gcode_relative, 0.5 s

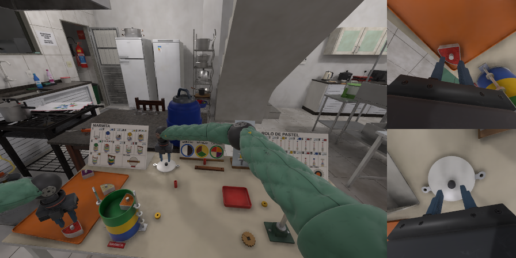R 973 -5 61, 0 0 -100, -31 -95 0, 42. L 627 412 81, 0 0 -100, 28 -96 0, 32. Base. Camera 155 -15 706, 87 -20 -46, -22 -98 1

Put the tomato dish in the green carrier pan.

T1 G91 G1 X0.3 Y0.1 Z-0.3
T2 G91 G1 X-0.1 Y1.1 Z-30.4
